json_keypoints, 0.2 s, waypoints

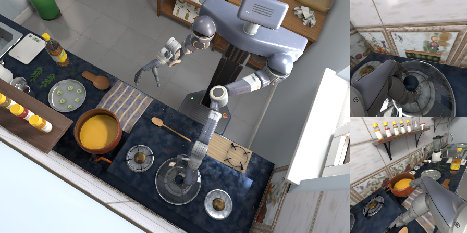R 426 -338 334, 70 31 -64, 45 -89 6, 96, tips 15 -12 123, 21 106 124, 4 106 125, -13 107 122, -28 104 102. L 757 55 159, 28 -34 -90, -78 -63 0, 41, tips 16 -8 124, 15 -84 125, 6 -44 68, -10 -41 60, -22 -40 53. Base. Camera 895 3 1386, -34 -11 -93, -48 87 7
{"right": {"points": [342.6, -375.7, 410.9, 400.3, -286.5, 330.3, 452.6, -389.9, 336.9], "thumb": [14.9, -12.0, 123.1], "index": [21.1, 105.7, 124.2], "middle": [3.9, 106.3, 125.3], "ring": [-12.6, 106.7, 121.6], "little": [-28.2, 104.4, 102.2]}, "left": {"points": [722.9, 95.8, 266.9, 733.1, 35.4, 159.3, 780.0, 73.6, 159.3], "thumb": [16.4, -8.2, 124.2], "index": [14.5, -83.9, 125.4], "middle": [6.4, -43.6, 67.6], "ring": [-9.7, -41.1, 59.6], "little": [-21.6, -39.7, 52.9]}, "base": [0.0, 0.0, 0.000]}

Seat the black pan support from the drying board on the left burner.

{"right": {"points": [342.7, -375.7, 410.9, 400.4, -286.6, 330.3, 452.6, -389.9, 336.9]}, "left": {"points": [723.0, 95.7, 266.1, 732.2, 34.8, 158.5, 780.6, 74.1, 158.5], "thumb": [15.7, -7.3, 124.1], "index": [15.1, -85.7, 125.4], "middle": [6.4, -43.5, 72.9], "ring": [-9.7, -39.2, 63.4], "little": [-21.8, -40.1, 56.4]}}
